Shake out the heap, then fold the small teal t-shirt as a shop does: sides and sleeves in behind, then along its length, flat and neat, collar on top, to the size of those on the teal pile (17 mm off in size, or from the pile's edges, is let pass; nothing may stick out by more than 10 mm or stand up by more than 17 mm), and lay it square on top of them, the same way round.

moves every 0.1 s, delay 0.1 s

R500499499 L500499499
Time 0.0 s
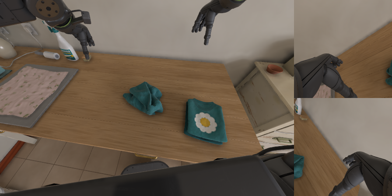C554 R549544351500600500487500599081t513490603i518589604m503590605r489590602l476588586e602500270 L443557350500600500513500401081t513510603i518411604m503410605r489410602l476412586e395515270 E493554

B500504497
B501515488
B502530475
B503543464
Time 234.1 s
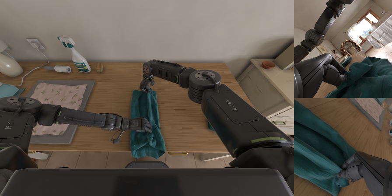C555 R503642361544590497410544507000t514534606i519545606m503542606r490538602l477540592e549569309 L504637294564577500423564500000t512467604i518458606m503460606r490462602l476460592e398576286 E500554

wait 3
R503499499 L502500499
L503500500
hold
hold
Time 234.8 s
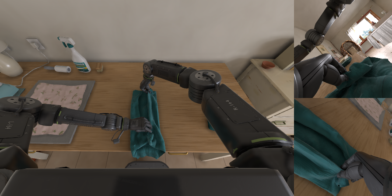C555 R504642362543590497410544507000t514534606i519545606m503542606r490538602l477540592e550569309 L504637294564577500423564500000t512467604i518458606m503460606r490462602l476460592e399577287 E500554

L501499499
hold
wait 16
R500501498 L499501499
R498502498 L498503499
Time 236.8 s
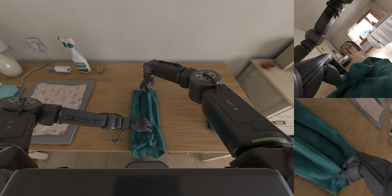C555 R504642362543590497410544507000t514534606i519545606m503542606r490538602l477540592e550569309 L504637294564577500423564500000t512467604i518458606m503460606r490462602l476460592e399577287 E500554

R497504498 L496505499
R496505499 L495506498
R495505499 L494507498
R495505498 L494507499
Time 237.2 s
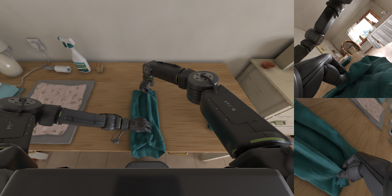C555 R503644362543590497410544507000t514534606i519545606m503542606r490538602l477540592e548570308 L503639294564577500423564500000t512467604i518458606m503460606r490462602l476460592e398577286 E500554

R496505498500499500500 L495506499
R497504498 L496505499
hold
L499502499
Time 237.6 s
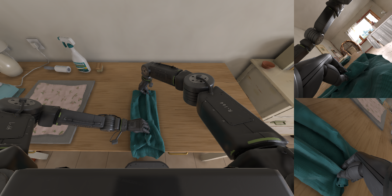C555 R501645361544590497410544506000t514534606i519545606m503542606r490538602l477540592e545572308 L501641294564577500423564500000t512467604i518458606m503460606r490462602l476460592e398577286 E500554

hold
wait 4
Rt504539477 Lt506466481
Rt503529485i498485493m500493495r499504501l499504500 Lt504475488i498514493m501505496r499496501l499496500
Rt500507496i499500499m500506499r499512501l499511501 Lt502495497i499499499m500493499r499488501l499489501
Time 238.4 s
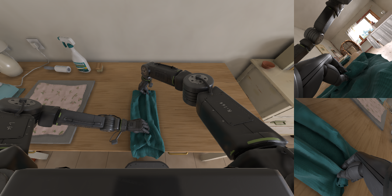C555 R501646361544590497410544506000t514534606i519545606m503542606r490538602l477540592e545572308 L501642294564577500423564500000t512467604i518458606m503460606r490462602l476460592e398577286 E500554

Rt499490499i500507499m501511500r499515500l499518501 Lt501509500i500488499m500483501r500485500l499483501
Rt500487499i501510499m501512500r500510500l501512500 Lt501513501i500488499m501486499r500489500l501488500
Rt500485499i501509498m501510499r501508500l501505499 Lt501513501i500487499m501490499r500492500l501494499
Rt500493500i500505500m500505500r501504500l501503499 Lt500506500i500495500m500497499l501496499
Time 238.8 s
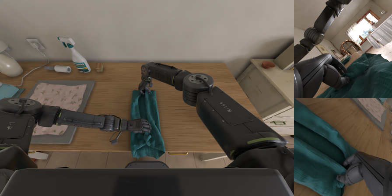C555 R501646361544590497410544506015t512526604i518554605m503553606r489553602l476556593e545572308 L501642294564577500423564500018t513476604i518446605m503445605r489447602l476445592e398577286 E500554

Rt500499500i500501500m500501500 Lt500501500
hold
Rt500505500r500496500l500496500
Rt501509498i500497499m500498499
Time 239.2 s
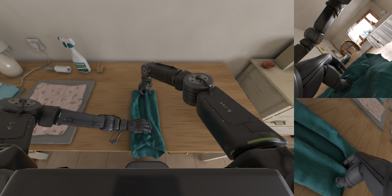C555 R501646361544590497410544506020t513523604i518556605m503556605r490556602l477558592e545572308 L501642294564577500423564500023t513479604i518443605m503443605r489443602l477441592e398577286 E500554

Rt501509498r500496500l500496500
Rt500504499
Rt499493502i500502501m500501501r500504500l500504500
Ri500502501
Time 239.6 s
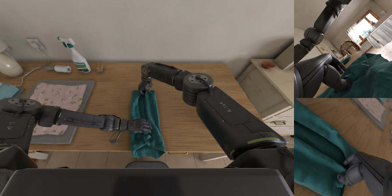C555 R501646361544590497410544506011t513531603i518554604m503554604r490551602l476553592e545572308 L501642294564577500423564500023t513478604i518443605m503443605r489443602l477441592e398577286 E500554

R498496499 L498497499
R494491499 L494492499
R491485499e493498499 L489488499
R491481499500501501500 L485484499
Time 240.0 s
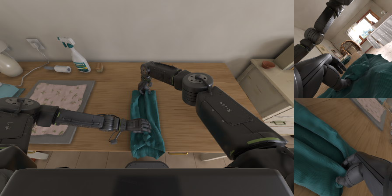C555 R500645362544590497410544506019t512523605i518555605m503555606r490556602l476558592e544571307 L500641294564577500423564500023t513478604i518443605m503443605r489443602l477441592e397576286 E500554

R494480499501502503500 L481483500500499501500
R499479499501504505500 L478482499499498503500
R503478499502505508500 L475482500499496505500
R507477498502506510500 L472481501499494506500
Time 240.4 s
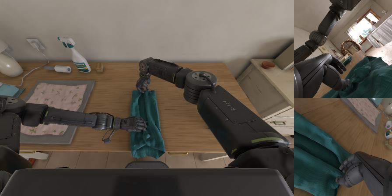C555 R498639362541591497409541508020t512523605i518555605m503555606r490556602l476558592e546570308 L494636294563577501423563499023t513478604i518443605m503443605r489443602l477441592e393570283 E500554

R511477498502507511500 L469481502499494507500
R515476497502508511500 L467481502499493507500e476473473
R520478497502508511500 L465481503499493507500e477473470
R524478496503508511500 L464482504499493508500e478476466
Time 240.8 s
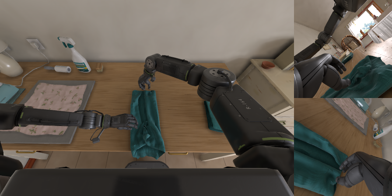C555 R500631362529596496406529517020t512523605i518555605m503555606r490556602l476558592e559567309 L482629295557582504418557492023t513478604i518443605m503443605r489443602l477441592e385561276 E500554

R529480496503507512500 L464483505499494508500e482477468
R534482495502507512500 L464485506499494508500e484477470
R538485495502507511500 L464487507499494507500e485483468
R541488495502507510500 L465489507499494507500e487490465
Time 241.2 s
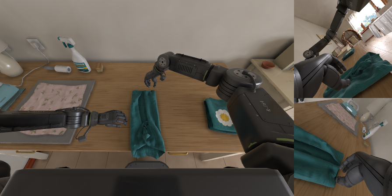C555 R509624361516599498405516526020t512523605i518555605m503555606r490556602l476558592e575566307 L469624297549587508414549485023t513478604i518443605m503443605r489443602l477441592e378553264 E500554

R542490495502506509500 L467492506499494507500e489498464
R542492494501506508500 L469494506499495506500e491503466
R541494495501505507500e535500480 L472496506499496506500e493504472
R538496495501504507500e530500481 L475497505499496505500e495506476
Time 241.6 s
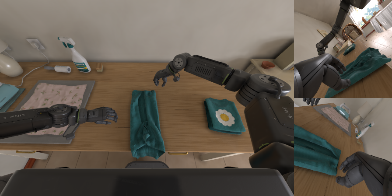C555 R521621360506600499406506532020t512523605i518555605m503555606r490556602l476558592e590566300 L459621300543590510413544479023t513478604i518443605m503443605r489443602l477441592e373551252 E500554

R530498496501503505500 L482498504499497504500e498504482
R518499497 L489499502
hold
hold
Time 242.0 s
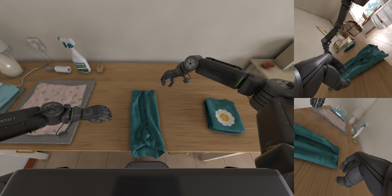C554 R531620359500600500407500536020t512523605i518555605m503555606r490556602l476558592e599566294 L451621301538592510411539476023t513478604i518443605m503443605r489443602l477441592e372553245 E500554

L500499499
hold
hold
B499500500
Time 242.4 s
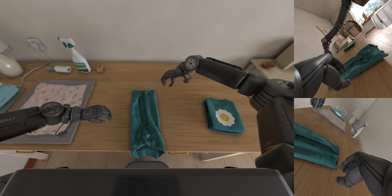C555 R532620358500600500407500536020t512523605i518555605m503555606r490556602l476558592e599566294 L451621301538592510411539476023t513478604i518443605m503443605r489443602l477441592e372553245 E500554

B490502500
B476504500
B461507500
B455508500
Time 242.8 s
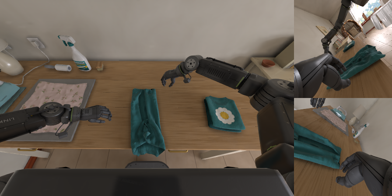C555 R531621357500600499407500536020t512523605i518555605m503555606r490556602l476558592e599565293 L451621300538592510411539476023t513478604i518443605m503443605r489443602l477441592e372553244 E500554

B458508500
B470505500
hold
hold
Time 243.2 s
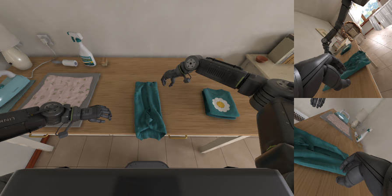C554 R532620360500600501407500536020t512523605i518555605m503555606r490556602l476558592e600566298 L451620303538592511411540476023t513478604i518443605m503443605r489443602l477441592e373553249 E500554

hold
hold
hold
hold
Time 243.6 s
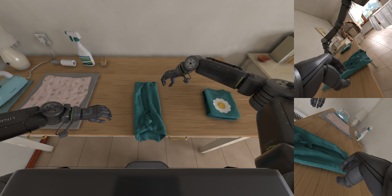C555 R531621358500600500407500536020t512523605i518555605m503555606r490556602l476558592e599566293 L451621301538592510411539475023t513478604i518443605m503443605r489443602l477441592e372553244 E500554

hold
hold
hold
hold
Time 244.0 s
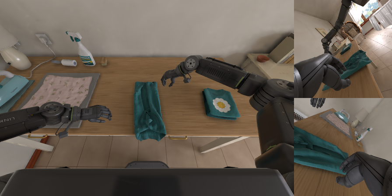C555 R532620359500600500407500536020t512523605i518555605m503555606r490556602l476558592e599566294 L451621302538592510411539476023t513478604i518443605m503443605r489443602l477441592e372553245 E500554

hold
L501499498t500501500i500499500m500499500r500498500l500498500
L506499500500500502500t500507500i500493500m500493500r500492500l500493500
L512499501500501503500t500512500i500488500m500488500r501490500l500488500
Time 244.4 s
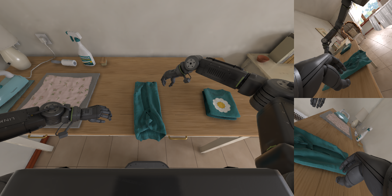C554 R532620359500600500407500536020t512523605i518555605m503555606r490556602l476558592e599566294 L451621301538592510411539476023t513478604i518443605m503443605r489443602l477441592e372553245 E500554

L518499502499502505500t500516500i500484500m500484500r501488500l500485499e504492525
L522499503499502506500t500518500i500483500m500483500r500485500l500485497e505491531
L526499503498502508500t500517500i500486501m500483500r500481500l500486495e509487537
L528498504498502508500t500515499i500488500m500485500r500482499l500489495e514485543
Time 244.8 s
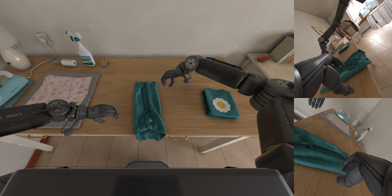C555 R532620359500600500407500536020t512523605i518555605m503555606r490556602l476558592e599566294 L456620302534594509409535477057t513495605i518425605m503425605r490428603l476424591e373550251 E500554

L531498504498503509500r500489499l500493497e519478550
L532498504499503510500i500495499e526473554
L534499503499503510500e533469557
L536499502498503510500t500501500e535476553
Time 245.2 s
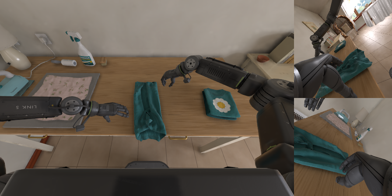C555 R532620358500600500407500536020t512523605i518555605m503555606r490556602l476558592e599566294 L466621304522597505405523479081t513510603i518413605m503410605r490410602l476412586e379544267 E500554

L536499499498504509500e521513534
Re499499501 L533499500498503509500e505551514
L528500501499502509500e498577501
L523500503499501509500e505590496
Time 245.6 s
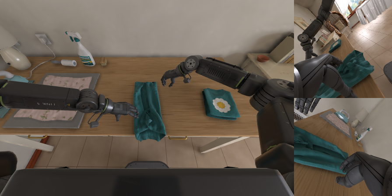C555 R531621358500600500407500536020t512523605i518555605m503555606r490556602l476558592e599566294 L476621304513599502402513484081t512511603i518413605m503410605r490410602l476412586e386545280 E500554

L523500503499501509500e516593496
L525501502499501508500e529594496
L530503502499500508500e544590499
L534507501499500508500e554580501
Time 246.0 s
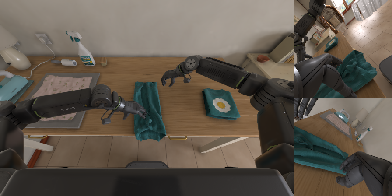C555 R532620358500600500407500536020t512523605i518555605m503555606r490556602l476558592e599565294 L486621305501600500401501486081t512511603i518413605m503410605r490410602l476412586e391574280 E500554

L537511500499500509500e560565505
L535515499500501509500e555547506
L530518498500502508500e546530507
L522520498500502507500e531516506
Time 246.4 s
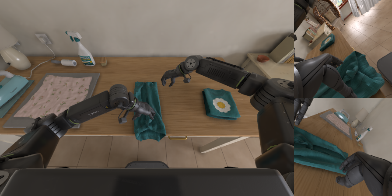C555 R532620358500600500407500536020t512523605i518555605m503555606r490556602l476558592e599565294 L497625305491600498401491487081t513511603i518413605m503410605r490410602l476412586e409597281 E500554

L512521499e516507504
L505521499500501503500e505502502
L501521499e498497502
L500520499e496496501
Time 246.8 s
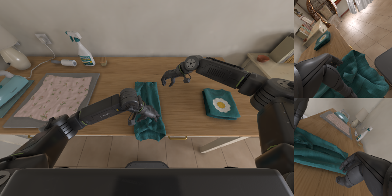C555 R531620358500600500407500536020t512523605i518555605m503555606r490556602l476558592e599565294 L501631305485599498402485488081t513511603i518413605m503410605r490410602l476412586e416601282 E500554

L499520499e496499499
L499516499e498501497
hold
hold
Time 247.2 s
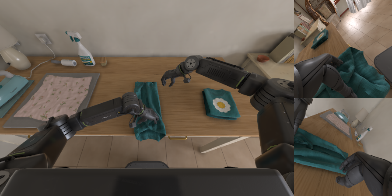C555 R532620358500600500407500536020t512523605i518555605m503555606r490556602l476558592e599565294 L501639305485599498402485489081t513511603i518413605m503410605r490410602l476412586e415601282 E500554

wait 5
L499499499
hold
hold
L498501500
L496503500
L493504501
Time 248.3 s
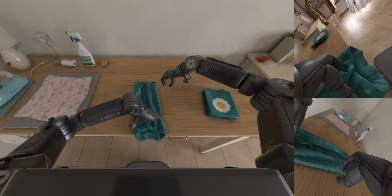C555 R532621358500600500407500536020t512523605i518555605m503555606r490556602l476558592e599565294 L501639305485599498402485489081t513511603i518413605m503410605r490410602l476412586e415601282 E500554

L492505500500499499500
L490504500
L489502499
L488501499
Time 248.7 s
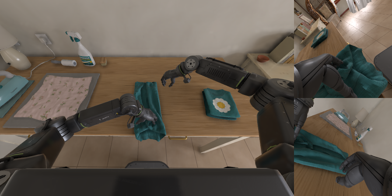C555 R532621358500600500407500536020t512523605i518555605m503555606r490556602l476558592e599565294 L499641306486599498402485488081t513511603i518413605m503410605r490410602l476412586e413601280 E500554

L487500498
L485499498
L484499498
L483499497
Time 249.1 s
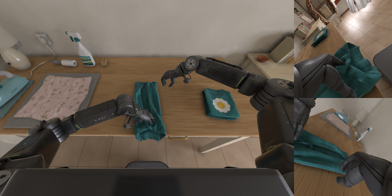C555 R532621358500600500407500536020t512523605i518555605m503555606r490556602l476558592e599565294 L495641306486599498402486488081t513511603i518413605m503410605r490410602l476412586e409600278 E500554

L484499497
L483500496
L484501496
L484502496
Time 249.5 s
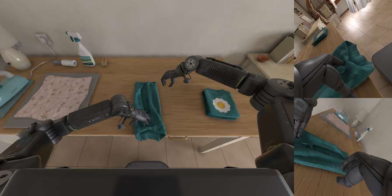C555 R532621358500600500407500536020t512523605i518555605m503555606r490556602l476558592e599565294 L489641305486599498402486488081t513511603i518413605m503410605r490410602l476412586e405599276 E500554

L484501496
L485501496
L485501496
L487502496
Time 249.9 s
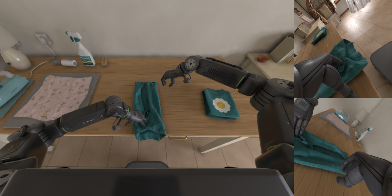C555 R532621358500600500407500536020t512523605i518555605m503555606r490556602l476558592e599565294 L484641304486599498402486488081t513511603i518413605m503410605r490410602l476412586e400597272 E500554

L487502496
L488501497
L489501497
L491501498
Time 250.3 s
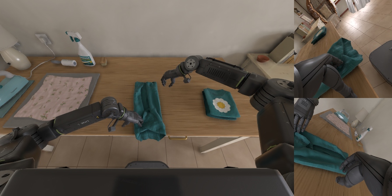C555 R532621358500600500407500536020t512523605i518555605m503555606r490556602l476558592e599565294 L480642303486599498402486488081t513511603i518413605m503410605r490410602l476412586e397595270 E500554

L493501498
L495500498
hold
hold
